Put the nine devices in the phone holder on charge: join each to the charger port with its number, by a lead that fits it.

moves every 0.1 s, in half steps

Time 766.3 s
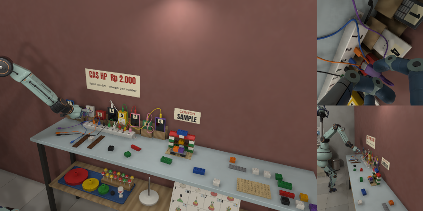C524 R373678613534561572523421556024t500527600i515505631m485508631e297576547

hold
hold
R505506517503500496500
R510514536503500494500
R509526549506498491500
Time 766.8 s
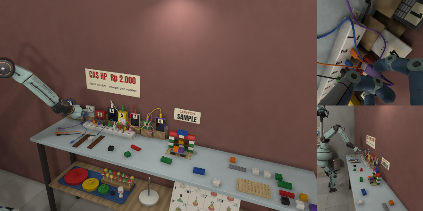C524 R375680618535558573520419555024t500527600i515505631m485508631e298578549

R508538554508498489500
R507544550510498490500
R505544540510498490500
R503542527508498491500
R504532513
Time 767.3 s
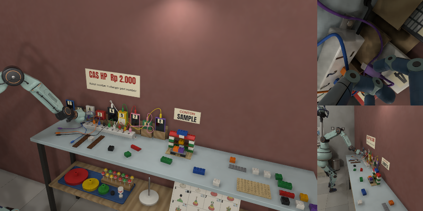C524 R376691629538550578512414549024t500527600i515505631m485508631e302591556

R503520505503500496500
hold
hold
hold
hold
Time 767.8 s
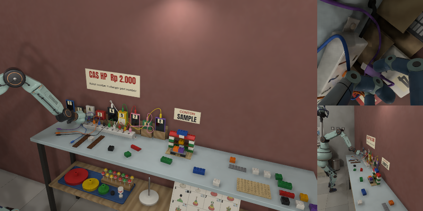C524 R376693629539549578511413548024t500527600i515505631m485508631e303594557

hold
hold
hold
hold
R499506494509496506500
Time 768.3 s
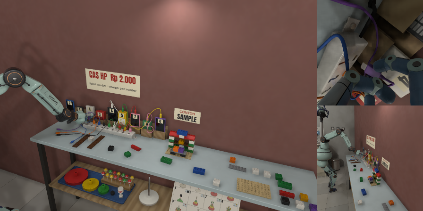C524 R376693629538548579511413548024t500527600i515505631m485508631e303594557

R498514489517492509500
R499516492513494506500
R500514498
R500512502
R500512500
